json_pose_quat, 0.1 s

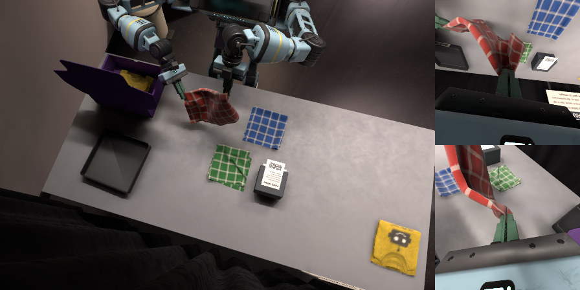R 577 -103 970, 58 55 -61, 81 -50 32, 2. L 585 93 1122, 46 -1 -89, 11 99 4, 2. Base. Camera 1095 240 2142, -28 -12 -95, -27 96 -4
{"right": {"position": [0.577, -0.103, 0.970], "rotation": [0.075, -0.747, -0.495, -0.437], "gripper": 0.002}, "left": {"position": [0.585, 0.093, 1.122], "rotation": [0.235, 0.059, 0.970, 0.008], "gripper": 0.002}, "base": [0.000, 0.000, 0.000]}

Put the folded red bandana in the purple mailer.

{"right": {"position": [0.577, -0.110, 0.971], "rotation": [0.050, -0.748, -0.503, -0.431], "gripper": 0.000}, "left": {"position": [0.585, 0.100, 1.112], "rotation": [0.241, 0.129, 0.962, 0.022]}}
